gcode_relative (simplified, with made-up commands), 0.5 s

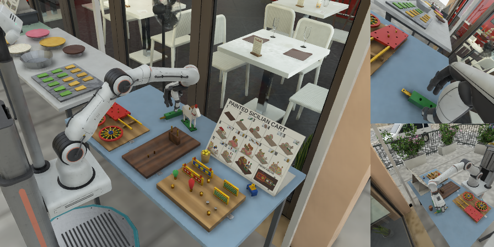R 709 150 56, -1 -1 -100, 5 100 -1, 46, tips 21 33 177, 34 100 178, 9 100 178, -14 57 94, -30 56 85. Base. Camera -170 -1114 1048, 50 64 -59, 80 -59 3

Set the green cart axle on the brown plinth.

G91 G1 X2.6 Y3.4 Z-4.6 A0.1 B-0.1 C0.4 S46.0
